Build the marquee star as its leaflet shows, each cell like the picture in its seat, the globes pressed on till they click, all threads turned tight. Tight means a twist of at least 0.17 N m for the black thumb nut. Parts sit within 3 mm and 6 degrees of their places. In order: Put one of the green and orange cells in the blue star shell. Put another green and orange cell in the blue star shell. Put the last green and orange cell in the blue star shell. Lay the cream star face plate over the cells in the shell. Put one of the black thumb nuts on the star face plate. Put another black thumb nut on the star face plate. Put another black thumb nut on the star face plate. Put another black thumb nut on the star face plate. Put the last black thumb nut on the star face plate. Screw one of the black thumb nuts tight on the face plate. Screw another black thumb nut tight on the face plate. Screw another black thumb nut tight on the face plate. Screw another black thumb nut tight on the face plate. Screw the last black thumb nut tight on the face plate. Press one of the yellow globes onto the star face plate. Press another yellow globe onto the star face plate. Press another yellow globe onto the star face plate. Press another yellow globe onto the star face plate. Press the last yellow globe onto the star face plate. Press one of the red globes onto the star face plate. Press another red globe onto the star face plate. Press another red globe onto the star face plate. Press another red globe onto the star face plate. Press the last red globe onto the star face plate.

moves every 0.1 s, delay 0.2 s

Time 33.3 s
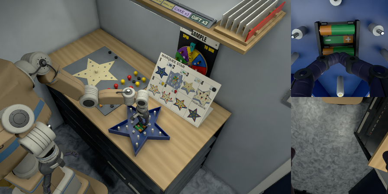C550 R433685320500600500541500591126t500426646i500574647e391613287 L499781432501600500428500569000t500505644i500496645e432715428

L492482501500496500500t500494495i500513491
L480479507500491500500t500510501i500491500
L467480515500485500500t500511501i500487501
L454485523500476500500i500488502
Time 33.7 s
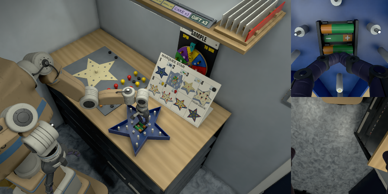C550 R434685320500600500541500591126t500426646i500574647e391613286 L498777432500600500426500567000t500507645i500496645e428718426

L445489529500467500500
L441493531500461500500
L439496531500457501500
L440498530500456501500
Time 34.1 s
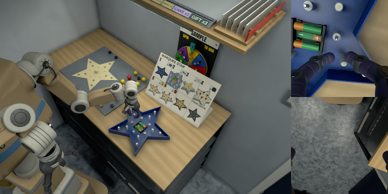C550 R433685320500600500541500591126t500426646i500574647e391613287 L476771444501600500404501529016t500517646i500484646e411726425

L439499531500455501500
L440500531500457501500
L440501531500460501500
L443503529500466501500
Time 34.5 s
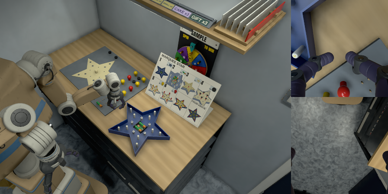C550 R433685320500600500541500591126t500426646i500574647e391613286 L455771455501600500403501476017t500517646i500484646e393729425

L449505526500472500500
L463506519501481500500
L476507512501489501500
L487504506
